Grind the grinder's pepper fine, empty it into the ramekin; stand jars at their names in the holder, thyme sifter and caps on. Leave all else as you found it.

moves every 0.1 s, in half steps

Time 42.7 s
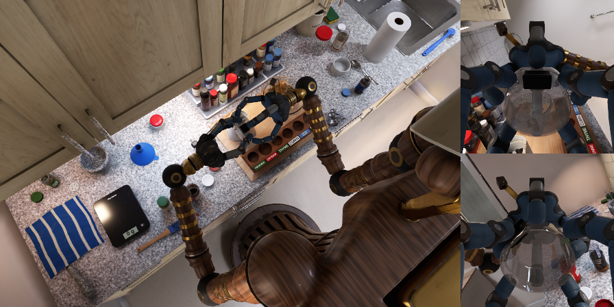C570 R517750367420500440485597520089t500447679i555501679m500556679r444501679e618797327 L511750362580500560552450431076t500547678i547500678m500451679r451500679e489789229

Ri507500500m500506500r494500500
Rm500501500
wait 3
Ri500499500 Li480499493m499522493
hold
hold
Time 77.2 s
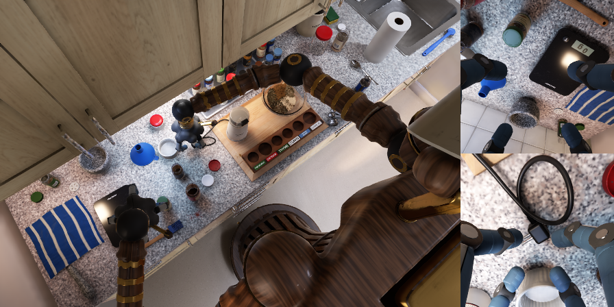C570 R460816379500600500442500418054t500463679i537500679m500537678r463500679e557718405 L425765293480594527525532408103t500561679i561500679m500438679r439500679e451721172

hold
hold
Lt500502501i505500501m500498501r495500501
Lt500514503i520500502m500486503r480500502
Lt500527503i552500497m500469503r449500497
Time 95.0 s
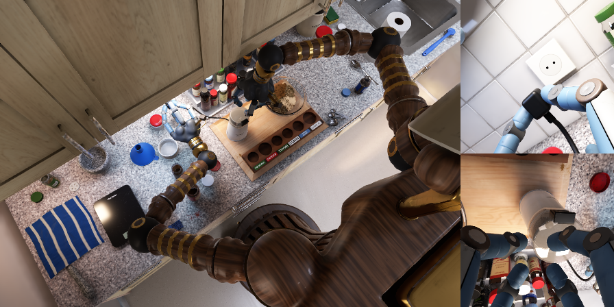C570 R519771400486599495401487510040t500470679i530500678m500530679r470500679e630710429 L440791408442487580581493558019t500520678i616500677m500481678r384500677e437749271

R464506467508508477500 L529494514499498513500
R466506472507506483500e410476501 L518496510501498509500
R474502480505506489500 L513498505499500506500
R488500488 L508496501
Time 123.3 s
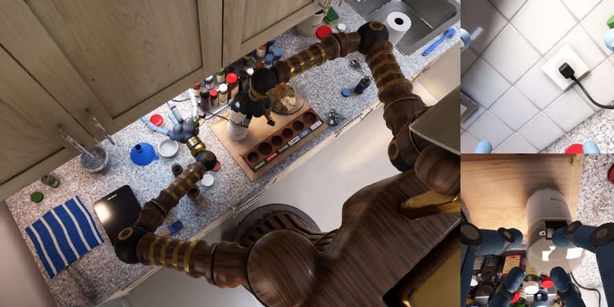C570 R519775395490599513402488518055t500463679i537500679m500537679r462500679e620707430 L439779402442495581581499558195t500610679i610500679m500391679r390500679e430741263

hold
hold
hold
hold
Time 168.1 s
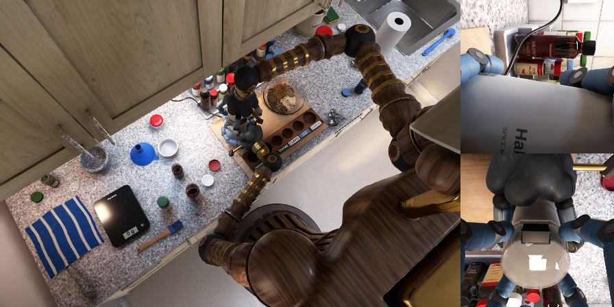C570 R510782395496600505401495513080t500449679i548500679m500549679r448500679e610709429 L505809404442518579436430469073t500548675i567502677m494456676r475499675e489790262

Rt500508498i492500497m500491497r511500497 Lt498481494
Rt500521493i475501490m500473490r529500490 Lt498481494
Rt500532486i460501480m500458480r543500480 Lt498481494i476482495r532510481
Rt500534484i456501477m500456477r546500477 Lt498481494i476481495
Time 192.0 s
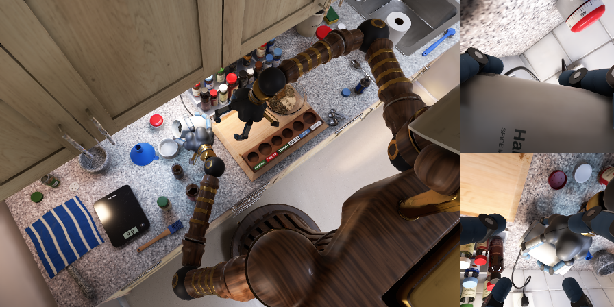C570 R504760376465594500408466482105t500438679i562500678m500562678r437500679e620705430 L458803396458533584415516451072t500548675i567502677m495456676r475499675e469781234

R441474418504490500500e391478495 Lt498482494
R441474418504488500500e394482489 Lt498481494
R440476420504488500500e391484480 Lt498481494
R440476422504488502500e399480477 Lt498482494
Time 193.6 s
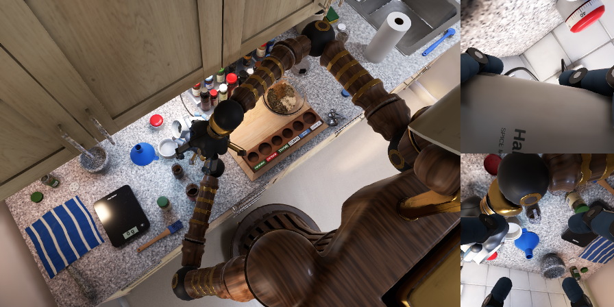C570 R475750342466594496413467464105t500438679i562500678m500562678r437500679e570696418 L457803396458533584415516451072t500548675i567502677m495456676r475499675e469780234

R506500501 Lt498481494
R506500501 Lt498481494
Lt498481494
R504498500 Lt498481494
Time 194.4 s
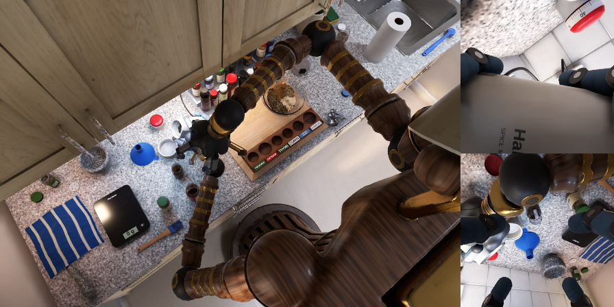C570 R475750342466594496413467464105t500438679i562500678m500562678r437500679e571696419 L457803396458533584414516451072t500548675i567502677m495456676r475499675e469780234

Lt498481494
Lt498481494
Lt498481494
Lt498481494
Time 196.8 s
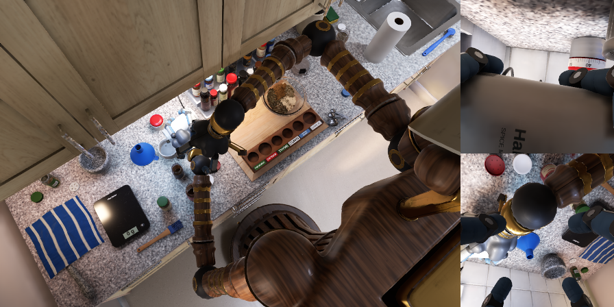C570 R475750342466594496413467464105t500438679i562500678m500562678r437500679e571696419 L446805397459538583461575447072t500548675i567502677m495456676r475499675e485789234

L493490497508492482500t498481494
L491490496508492482500t498481494
L491490496507492483500t498481494
L493490497507492483500t498481494
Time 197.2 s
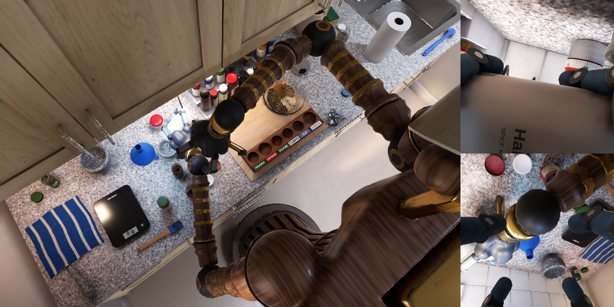C570 R475750342466594496413467464105t500438679i562500678m500562678r437500679e571696419 L443804396459538583474582450072t500548675i567502677m495456676r475499675e488790235

L493492495508490482500t498481494
L492492494508490482500t498481494
L490492493507492483500t498481494
L489492495507492483500t498481494
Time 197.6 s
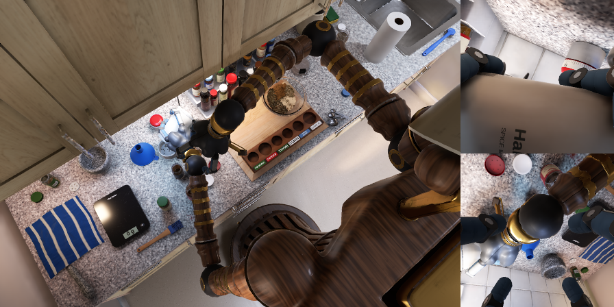C570 R475750342466594496413467464105t500438679i562500678m500562678r437500679e571696419 L441803395459538583488588454072t500548675i567502677m495456676r475499675e492791236

L492494494508492482500t498481494
L492494494508492482500t498481494
L491492492508490482500t498481494
L491492492508490482500t498481494m510539481
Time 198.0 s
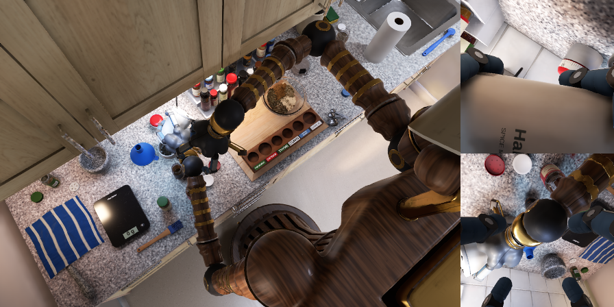C570 R475750342466594496413467464105t500438679i562500678m500562678r437500679e571696419 L438802394459538583503591460072t500548675i567502677m495456676r475499675e495792237

L491492492510490481500t498481494r528511485
L489494491510490481500t498481494e519508510
L489496491509490480500t498481494r529511484e519508512
L487496490509490480500t498481494e517506512
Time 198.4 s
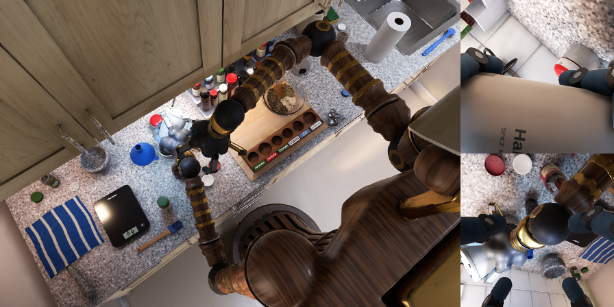C570 R475750342466594496413467464105t500438679i562500678m500562678r437500679e571696419 L435802393458537583519593468072t500548675i567502677m495456676r475499675e498793237

L489494491509490478500t498481494e517506512
L489496489509490478500t498481494e507502505
L491496490508492482500t498481494e490498498
L495496491505494487500t498481494e487498499
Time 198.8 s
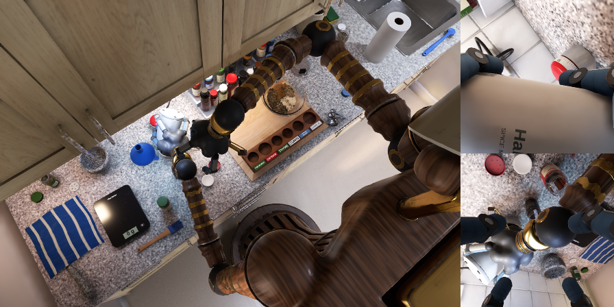C570 R475750342466594496413467464105t500438679i562500678m500562678r437500679e571696419 L432802391459537583534591476072t500548675i567502677m495456676r475499675e499793237

L500496496502496490500t498481494r528511485e497500503
L502496496t498481494
Lt498481494
L503496497t498481494r529511484
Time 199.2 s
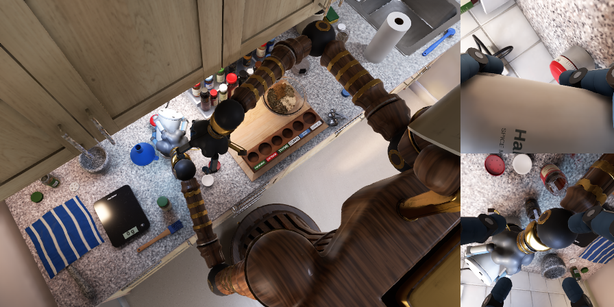C570 R475750342466594496413467464105t500438679i562500678m500562678r437500679e571696419 L431802391459538583537590477072t500548675i567502677m495456676r475499675e498793236

Lt498481494
Lt498481494
Lt498481494
Lt498481494
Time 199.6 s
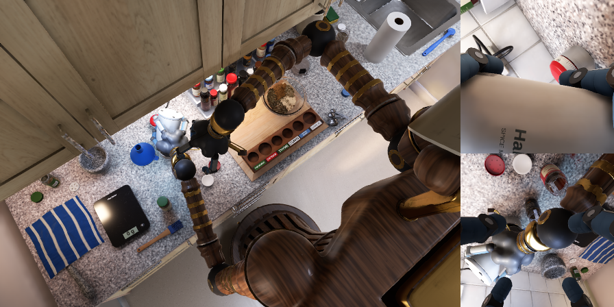C570 R475750342466594496413467464105t500438679i562500678m500562678r437500679e571696419 L432802391459538583537590477072t500548675i567502677m495456676r475499675e498793236

Lt498481494
Lt498481494
Lt498481494
Lt498481494
L507494499t498481494
Lt498481494
Lt498481494
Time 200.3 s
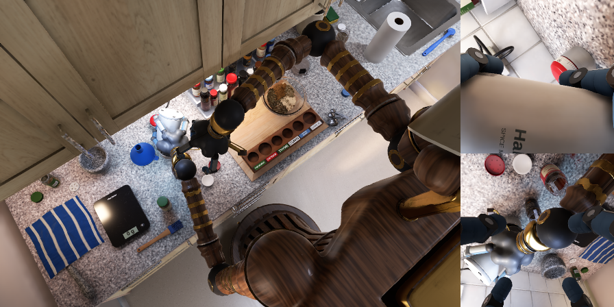C570 R475750342466594496413467464105t500438679i562500678m500562678r437500679e571696419 L432801391459538583537590477072t500548675i567502677m495456676r475499675e498793237

Lt498481494
Lt498481494
L505496498499500502500t498481494
L511496500497502507500t498481494
L516498504491508516500t498481494
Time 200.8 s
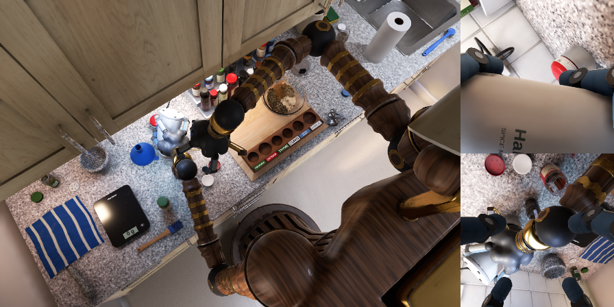C570 R475750342466594496413467464105t500438679i562500678m500562678r437500679e571696419 L432802391459537583534591476072t500548675i567502677m495456676r475499675e498793236

L526498511483514530500t498481494
L533498514478518541500t498481494
L541502515474522550500t498481494
L544504514470526555500t498481494
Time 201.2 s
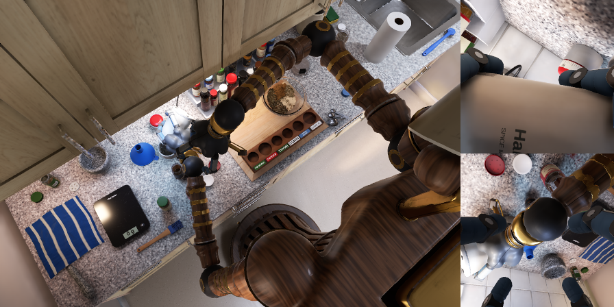C570 R475750342466594496413467464105t500438679i562500678m500562678r437500679e571696419 L440803395459538583496590457072t500548675i567502677m495456676r475499675e491791235

L545508511469526557500t498481494
L545510506471526557500t498481494e455482498
L544510504471526557500t498481494
L545506502471528557500t498481494
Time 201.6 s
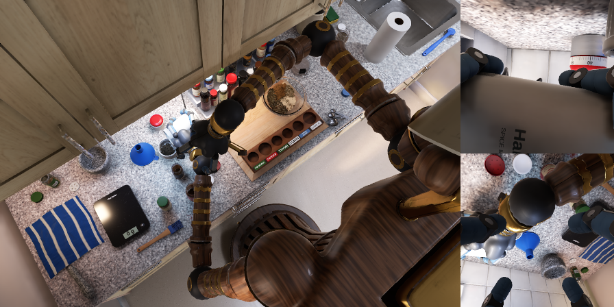C570 R475750342466594496413467464105t500438679i562500678m500562678r437500679e571696419 L449805397458537583450567445072t500548675i567502677m495456676r475499675e481787234

L542498498471526557500t498481494
L539492495473524558500t498481494r530511484
L541484496476522555500t498481494
L546482498478520552500t498481494
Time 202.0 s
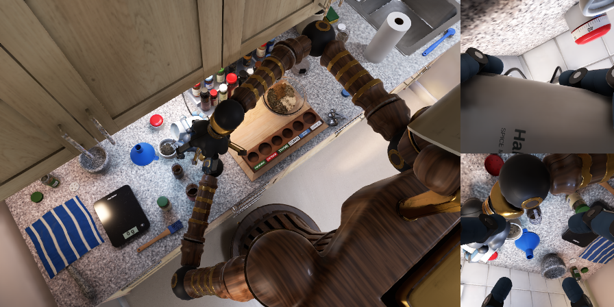C570 R475750342466594496413467464105t500438679i562500678m500562678r437500679e571696419 L457804396457534584419526448072t500548675i567502677m495456676r475499675e468780235

L554486501480516548500t498481494
L562490507482510542500t498481494r530511483e493500536
L571496511484506539500t498481494e513512545
L577500513482504536500t498481494e519516552
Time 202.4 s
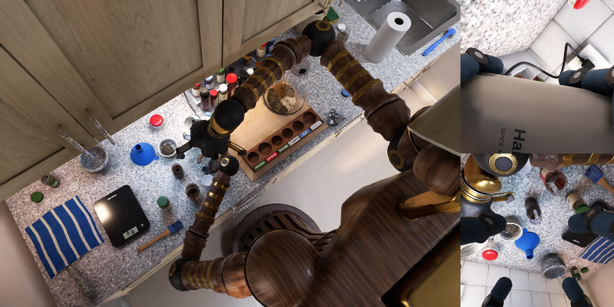C570 R475750342466594496413467464105t500438679i562500678m500562678r437500679e571696419 L469803398454531583412495453072t500548675i567502677m495456676r475499675e466779241

L575500512484504537500t498481494e521516552
L575500512484504537500t498482494r529512484
L576502511485504535500t498482494
L576502511485504535500t498481494
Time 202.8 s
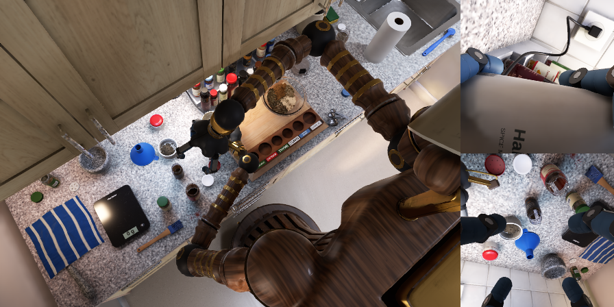C570 R475750342466594496413467464105t500438679i562500678m500562678r437500679e571696419 L486803401447525581418461458072t500548675i567502677m495456676r475499675e471783252

L576500511484506537500t498481494
L573502512484504537500t498482494e539514545
L570504510488504534500t498482494e542516540
L561508509490504528500t498482494e536512533
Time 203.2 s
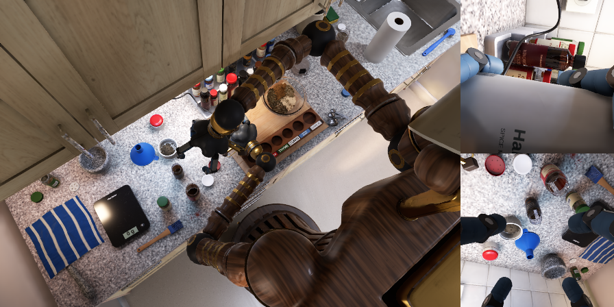C570 R475750342466594496413467464105t500438679i562500678m500562678r437500679e571696419 L501804404444518581431436466072t500547675i567502677m495456676r475499675e479786262

L545512506491504520500t498482494e525508524
L530516502495502513500t498482494e517504516
L515516500t498482494e508504506
L505512498498502499500t498482494r529511484e504502502
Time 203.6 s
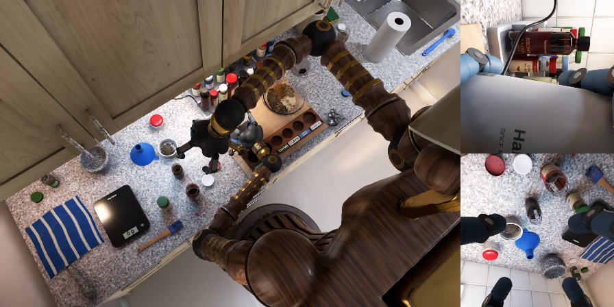C570 R475750342466594496413467464105t500438679i562500678m500562678r437500679e571696419 L506808405443515581437429468072t500548675i567502677m495456676r475499675e483787266

L502506496t498482494
L502506496t498482494m510538482r528511485
Lt498482494
L503506497499502502500t499488497i482492498m504526490r519504492
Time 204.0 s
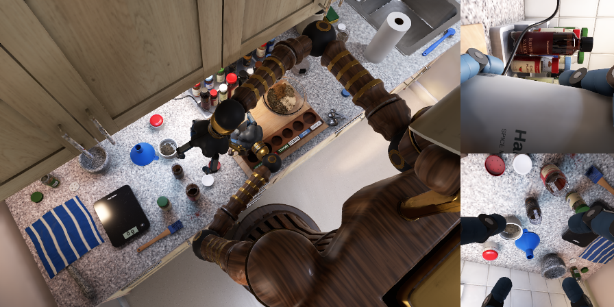C570 R475750342466594496413467464105t500438679i562500678m500562678r437500679e571696419 L506808405443516581436430469072t500548675i567502677m494456676r475499676e483787265

Lt500497499i496497500m502507498r505502498
Lt500500499i501500501m501500501r501500500
Lt500500499i502499500m502499500r501500499
Lt500500499i502498500m502499500r501500499
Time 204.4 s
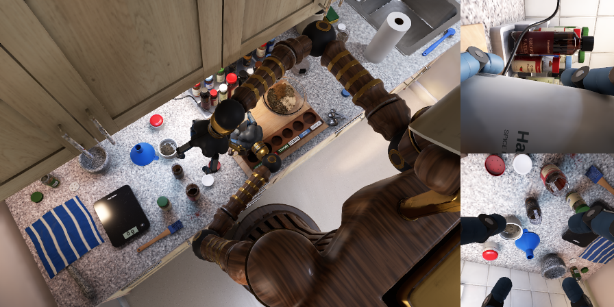C570 R475750342466594496413467464105t500438679i562500678m500562678r437500679e571696419 L506809405443516581436429469077t500551675i569504677m493454677r471498677e483787266

Lt500501500i502498500m502498500r500501499
Lt500507502i507497501m504489501r491501500
Lt500518503i514496501m505478501r475502501
Lt500526503i521496501m506470501r459502500
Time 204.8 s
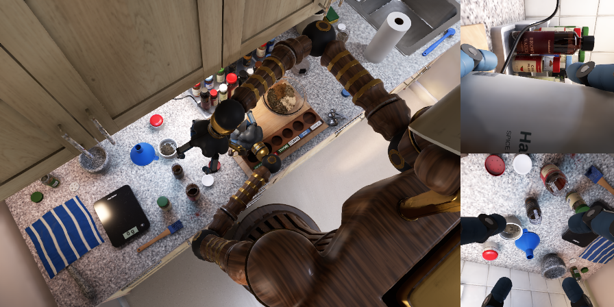C570 R475750342466594496413467464105t500438679i562500678m500562678r437500679e571696419 L506809405444516581436429469106t500564678i579501678m497439678r455499678e483787265

Lt500525502i519497500m504482501r466501501
Lt500509501i510499500m502493501r479500501
Lt500496500i507498499r493500501
Lt500491500m500502500
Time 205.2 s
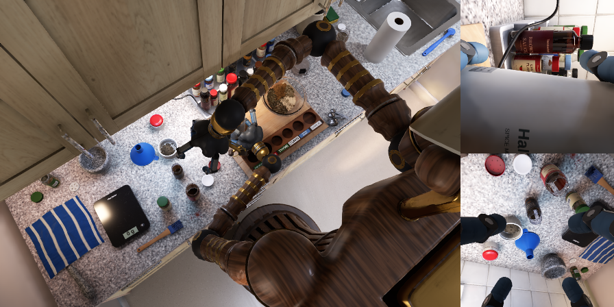C570 R475750342466594496413467464105t500438679i562500678m500562678r437500679e571696419 L506809405444515581437429470132t500578679i588501679m500427679r428500679e483787266

hold
Lt500501500
Lt500501500i496499500
Lt500501500i489499500
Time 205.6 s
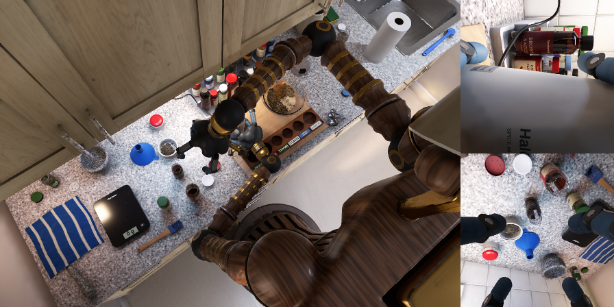C570 R475750342466594496413467464105t500438679i562500678m500562678r437500679e571696419 L506809405444516581437429470128t500575679i588501679m500428679r428500679e483787265

Li488499500
Lt500489499i486499501m500516499r516500499
Lt500476496i468499498m500535493r535500493
Lt500499500i498499500m500496500r496500500
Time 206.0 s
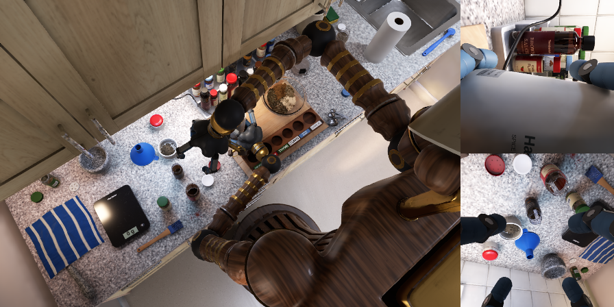C570 R475750342466594496413467464105t500438679i562500678m500562678r437500679e571696419 L506810405444515581437429470099t500560677i574504679m496441677r450500676e483787265

Lt500509501i494498499m502487501
Lt500514502i497495500m505483502
Lt500505500i494497499m504490500
Lt500501500i494497500m501499500
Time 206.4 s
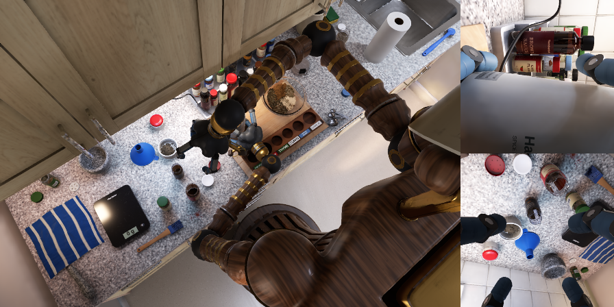C570 R475750342466594496413467464105t500438679i562500678m500562678r437500679e571696419 L506809405444515581437429469129t500573679i574500679m500425679r428500679e483787265

Lt500499500i494498500m500502500
Li494498500m500503500
Lm500504500
Li494499500
Lm501504500
Li494499500
Lm501505500
hold
